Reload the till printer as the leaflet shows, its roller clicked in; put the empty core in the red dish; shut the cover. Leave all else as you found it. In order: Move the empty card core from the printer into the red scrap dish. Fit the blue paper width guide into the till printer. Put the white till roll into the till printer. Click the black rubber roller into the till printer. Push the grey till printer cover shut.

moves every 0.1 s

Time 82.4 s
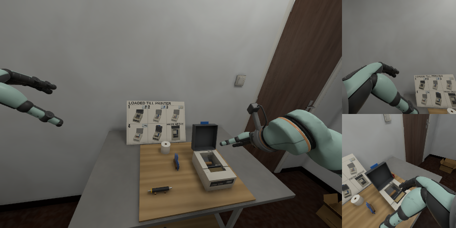C524 R558565340438566543575533557081t513490603i518589604m503590605e627556275 L446527308539561569560540431081t513510603i518411604m503411605e385544228

R500498498 L500499498
Rm500499500
Ri498500500m500484499
Ri496500500m500463488
Ri496500500m501453468
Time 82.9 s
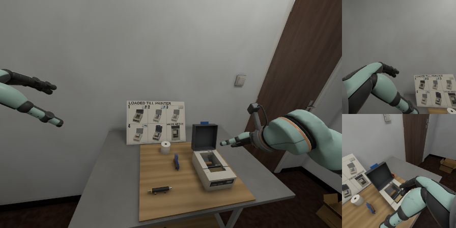C524 R558565340438566543575533557073t513490603i515589604m503561599e627556275 L446527308538561569560540431081t513510603i518411604m503411605e385544228

Ri497500500m502465463
Rm501485473
hold
Rm500499494
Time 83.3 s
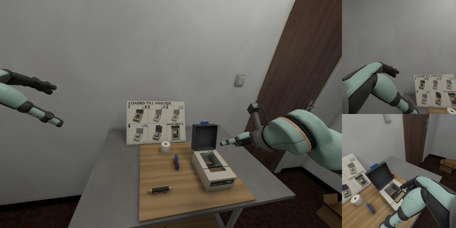C524 R558565340438566543575533557061t513490603i513589604m505537566e627556275 L446527308538561569560540431081t513510603i518411604m503411605e386544228

hold
R499499499
R496499499500499502500
R491500498499498506500
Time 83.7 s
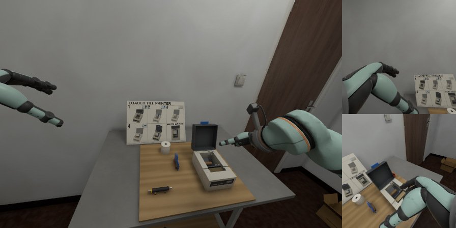C524 R556565340436564542574535558061t513489603i513589604m505536563e627556276 L446527308538561569560540431081t513510603i518411604m503411605e386544228

R486502497497497511500e499505502
R480502497495496516500e500506502
R474501496494495521500e499508503
R468499493492494526500e497510505
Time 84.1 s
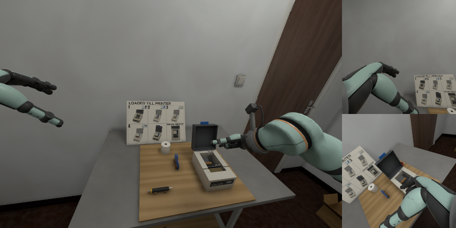C524 R546566339419548533558558558061t513489603i513589604m505536563e627559277 L446527308538561569560540431081t513510603i518411604m503411605e385544228

R463496491488494531500e498515507
R459490489485495536500e497516509
R458484488481495541500e496518509
R460475488475496547500e495521510
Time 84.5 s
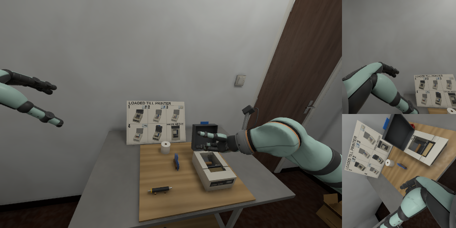C524 R527560334402502520510591540061t513489603i513589604m505536563e626565280 L446527308538561569560540431081t513510603i518411604m503411605e386543228

R464466490469497551500e493521512
R470459494464497553500e491520514
R479455501458498555500e490521515
R489456511452498556500e487522517
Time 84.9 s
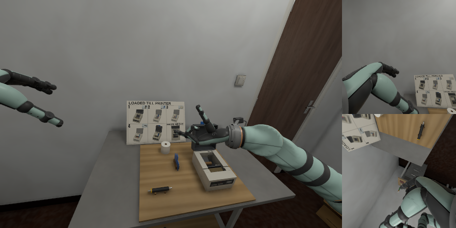C524 R517540335425444536436576486061t513489603i513589604m505536563e622574286 L446527308538561569560540431081t513510603i518411604m503411605e386543228

R498462523447497556500e486522518
R504473535443497554500 L499498499
R508488544440498551500
R508503548439499549500
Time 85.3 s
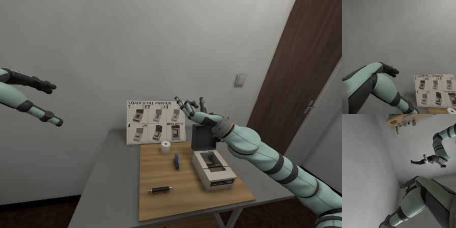C524 R520532353469456584412480457061t513489603i513589604m505536563e616582294 L446527308538561569560540431081t513510603i518411604m503411605e386544228

R504520548440500545500e479516522
R499535544441502541500e478513522
R495547536444505535500e477511521
R490554525447507529500e477509520
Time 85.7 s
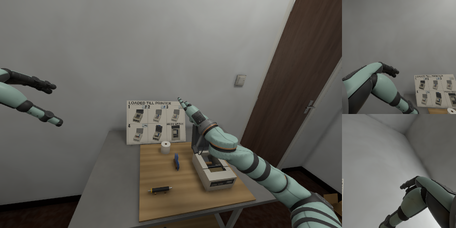C524 R520552372480524595444417510061t513489603i513589604m505536563e606588303 L446527308538561569560540431081t513510603i518411604m503411605e386543228

R486557514450508523500e477506520
R484557504454509517500e477503520
R483553495459509511500e477501519
R485547488465509506500e478500517
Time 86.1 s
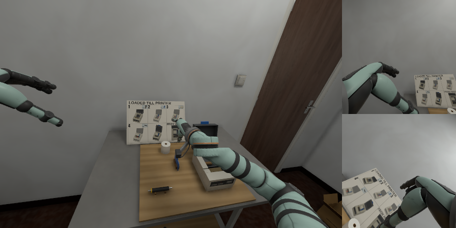C524 R513578372479574564469433567061t513489603i513589604m505536563e597591311 L446527308538561569560540431081t513510603i518411604m503411605e386543228

R487540484470509501500e480499515
R490533482475508498500e480498514
R492525482480507497500e483498512
R495520484484505496500e485498510
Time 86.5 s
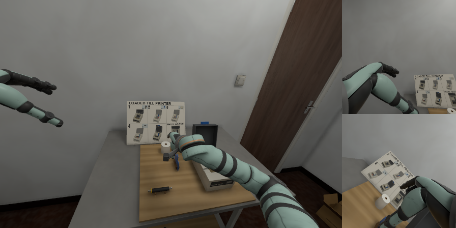C524 R509592365486591539477458588061t513489603i513589604m505536563e589591317 L446527308538561569560540431081t513510603i518411604m503411605e386544228

R496514486487504495500e487498509
R497509489491503496500e489498507
R498505492494502497500
R500503495497501498500
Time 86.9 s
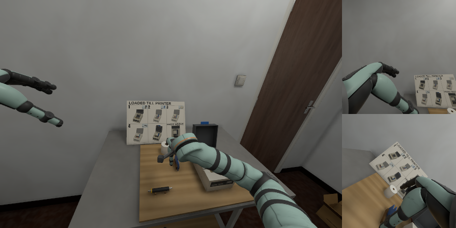C524 R508598360494596526479474594061t513489603i513589604m505536563e585590319 L446527308538561569560540431081t513510603i518411604m503411605e386544228

R500500497
hold
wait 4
R501496498
hold
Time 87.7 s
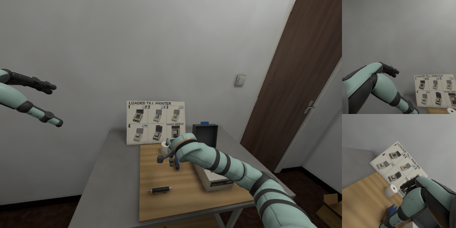C524 R508598360494597525479474594061t513489603i513589604m505536563e585589320 L446527308539561569560540431081t513510603i518411604m503411605e386544228

hold
hold
B499498500
B496490500
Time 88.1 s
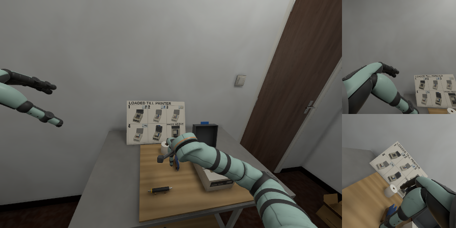C524 R508598360494597525479474594061t513489603i513589604m505536563e585589320 L446527308539561569560540431081t513510603i518411604m503411605e386544228

B492478500
B488466500
B484456499
B481448499
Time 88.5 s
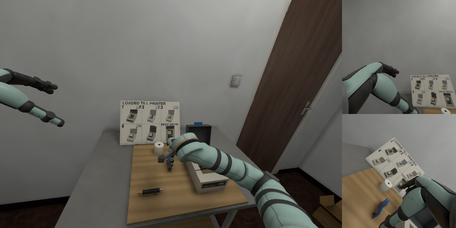C524 R509598360495597525479474594061t513489603i513589604m505536563e587589320 L447527308539561569560540431081t513510603i518411604m503411605e388543229

B480443499
B480443499
B480446499
B482451499
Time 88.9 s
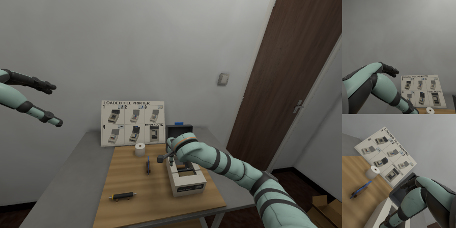C524 R508598360494597525479474594061t513489603i513589604m505536563e584589319 L446527308538562569560540431081t513510603i518411604m503411605e385544227

B485459500
B489470500
B494483500
hold
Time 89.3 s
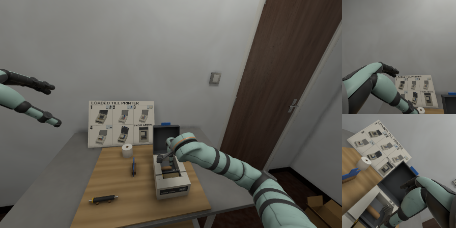C524 R506598359494597525479474594061t513489603i513589604m505536563e581590319 L445526308538562569560540431081t513510603i518411604m503411605e383544227

hold
hold
hold
hold
